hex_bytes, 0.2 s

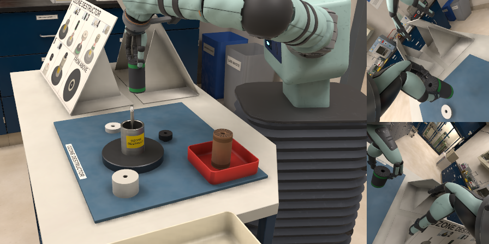R -82 227 1118, 0 100 0, -100 0 -6, 81, tips 13 -10 103, 18 89 104, 3 90 105. L -108 300 970, 0 100 0, 40 0 -92, 35, tips 13 -13 104, 18 -61 105, 3 -60 105. Base. Camera 1341, 1 43 90, 100 -3 0

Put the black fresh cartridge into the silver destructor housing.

8008008008008008000008008008008008008008008008007499CE69F80A7FF71FC0B800800800800800800800800800800800800
